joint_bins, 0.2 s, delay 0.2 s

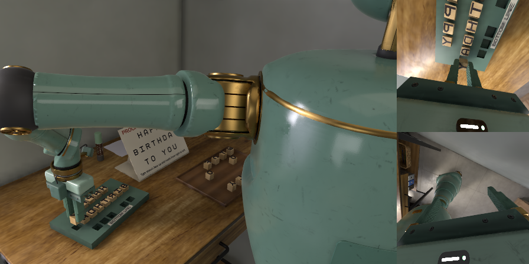R joints 4 140 3 137 151 -69 54, 272 -309 317, 0 0 -100, 0 -100 0, 110. L joints 69 118 -108 111 -110 59 -47, 129 586 60, 0 0 -100, -42 -91 0, 19. Torso joints 512. Base. Camera -517 249 643, 89 6 -46, 8 -100 3

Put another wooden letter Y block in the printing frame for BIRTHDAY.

128 128 128 128 128 128 128 255 128 126 124 126 128 124 130 0 128 128 128 128
